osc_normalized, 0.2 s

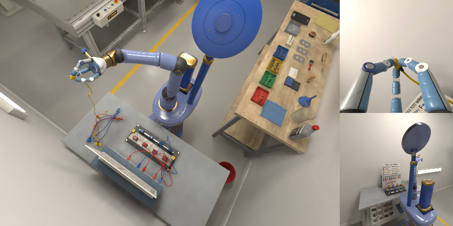R 451 -259 720, 94 -4 33, 33 15 -93, 13, tips 0 -14 146, 12 7 147, -13 7 147. Base. Camera 592 259 1315, -35 -15 -92, -54 84 7

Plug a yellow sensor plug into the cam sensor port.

[0.000, 0.000, 0.000, 0.000, 0.000, 0.000, 1.00, 0.000, 0.000, 0.000, 0.000, 0.000, 0.000, 0.000, 0.000, 0.000, 0.000, 0.000, 0.000]
